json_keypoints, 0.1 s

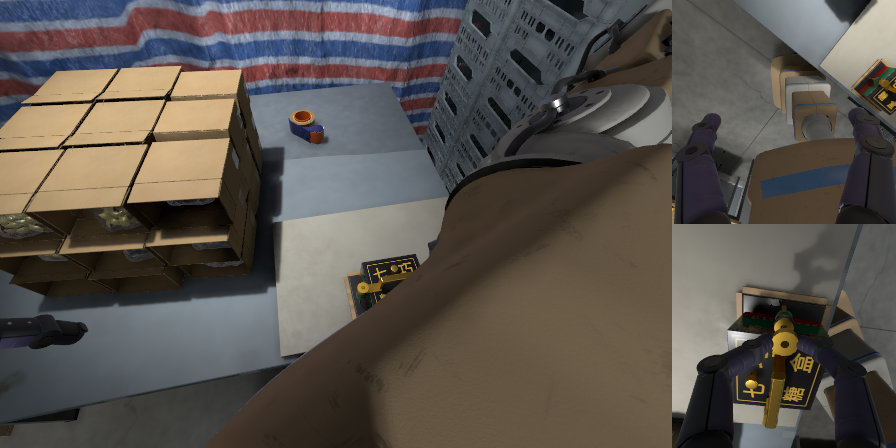R 59 -422 168, 0 0 -100, -85 53 0, 20, tips 0 -18 146, 0 19 146. L 254 128 548, 0 0 -100, 0 -100 0, 126, tips 0 75 146, 0 -74 147. Base. Head -48 56. Camera 61 -55 774, 37 -41 -83, -74 -67 0
{"right": {"points": [59.4, -422.4, 288.5, 76.1, -432.8, 168.5, 42.3, -411.6, 168.5], "thumb": [0.0, -17.7, 145.5], "index": [0.0, 18.8, 146.0]}, "left": {"points": [253.7, 127.6, 668.1, 253.6, 54.6, 548.1, 253.6, 200.7, 548.2], "thumb": [0.0, 74.6, 146.0], "index": [0.0, -74.0, 146.6]}, "base": [0.0, 0.0, 0.000], "head": [-0.839, 0.977]}

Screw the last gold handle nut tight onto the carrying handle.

{"right": {"points": [60.4, -422.1, 283.9, 70.9, -428.6, 163.9, 49.5, -415.3, 163.9], "thumb": [0.0, -1.5, 138.9], "index": [0.0, -5.3, 135.7]}, "left": {"points": [253.9, 127.6, 668.1, 253.8, 54.5, 548.1, 253.7, 200.6, 548.0]}}
